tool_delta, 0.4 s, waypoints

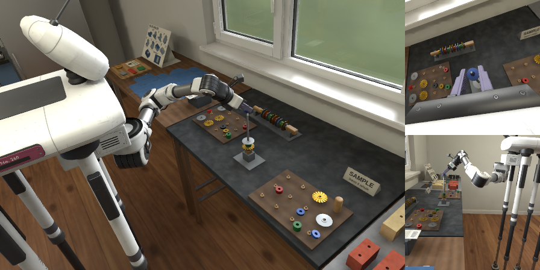R 104 614 1011, 62 70 35, 48 1 -88, 26. Base. Camera 902, -7 58 81, 99 13 0

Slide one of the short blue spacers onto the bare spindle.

R439501561500500500494 B500500500
